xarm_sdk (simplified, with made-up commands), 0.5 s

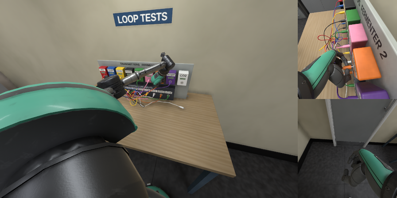R 420 -416 173, 37 27 -89, 26 -95 -18, 11, tips 18 29 107, 18 65 108, 7 44 74, -10 40 66, -22 39 59. L 536 547 166, 50 14 -85, 71 -63 31, 1, tips 15 -35 106, 20 -56 108, 6 -45 62, -10 -43 56, -22 -42 51. Base. Head 52 37. Camera 86 68 559, 45 63 -64, 78 -62 -6
right.set_servo_cartesian([420.3, -415.9, 173.2, -168.4, -24.8, 10.1])
right.set_gripper_position(94)
right.move_thumb(18.0, 28.7, 106.8)
right.move_index(17.5, 64.8, 108.0)
right.move_middle(6.7, 43.9, 73.7)
right.move_ring(-9.6, 40.4, 66.0)
right.move_little(-21.6, 39.3, 59.1)
left.set_servo_cartesian([536.4, 547.2, 166.0, 159.9, -24.6, 56.9])
left.set_gripper_position(8)
left.move_thumb(15.5, -35.0, 106.5)
left.move_index(20.0, -56.4, 107.9)
left.move_middle(6.4, -45.4, 62.3)
left.move_ring(-9.9, -43.3, 55.9)
left.move_little(-21.9, -42.1, 50.8)
base.move(0.0, 0.0, 0.0)
head.move(51.6, 36.9)

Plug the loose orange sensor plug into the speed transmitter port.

right.set_servo_cartesian([420.8, -415.8, 173.0, -168.4, -24.8, 10.1])
right.set_gripper_position(95)
right.move_thumb(18.4, 28.7, 106.8)
right.move_index(17.6, 64.3, 107.9)
right.move_middle(6.7, 43.8, 73.3)
right.move_ring(-9.6, 40.3, 65.8)
right.move_little(-21.4, 39.3, 59.1)
left.set_servo_cartesian([540.4, 548.8, 165.9, 159.8, -24.7, 56.9])
left.set_gripper_position(0)
left.move_thumb(19.2, -50.9, 97.6)
left.move_index(21.6, -41.9, 98.7)
left.move_middle(6.5, -44.6, 62.8)
left.move_ring(-10.0, -43.5, 55.6)
left.move_little(-21.2, -41.3, 51.6)
head.move(51.5, 36.9)
